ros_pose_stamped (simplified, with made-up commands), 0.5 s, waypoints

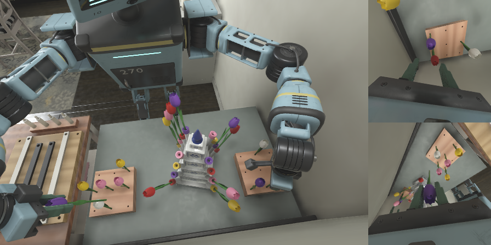R 621 -190 385, -18 31 -93, -66 -74 -12, 27. L 602 408 259, 3 20 -98, -91 41 6, 52. Base. Camera 719 117 853, -53 3 -85, 12 99 -3
right_pose: {position: {x: 0.6207, y: -0.1898, z: 0.3846}, orientation: {x: -0.922, y: 0.342, z: 0.141, w: 0.115}}
right_gripper: {position: 0.0268}
left_pose: {position: {x: 0.6017, y: 0.4082, z: 0.2594}, orientation: {x: -0.535, y: 0.838, z: 0.078, w: 0.069}}
left_gripper: {position: 0.0524}
base: {forward: 0.0000, left: 0.0000, turn_left: 0.000}

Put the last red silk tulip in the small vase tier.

right_pose: {position: {x: 0.5958, y: -0.0750, z: 0.3514}, orientation: {x: -0.904, y: 0.335, z: 0.203, w: 0.173}}
right_gripper: {position: 0.0258}
left_pose: {position: {x: 0.5914, y: 0.4657, z: 0.2024}, orientation: {x: -0.632, y: 0.765, z: 0.078, w: 0.095}}
base: {forward: 0.0000, left: -0.0001, turn_left: 0.000}
